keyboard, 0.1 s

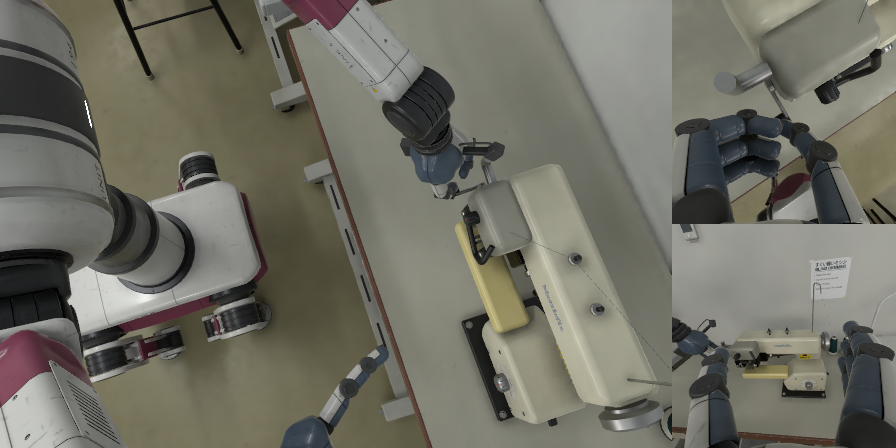R 76 629 -79, 91 7 40, 40 2 -92, 126, tips 0 -75 145, 23 74 147, 0 74 147, -23 74 147. L 191 823 264, 37 91 -19, -31 -7 -95, 0, tips 0 0 145, 23 -11 108, 0 -11 108, -23 -11 108. Camera 1755, 0 97 23, 100 0 0

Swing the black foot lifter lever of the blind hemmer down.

L> d1 f5 w1 k1 l1
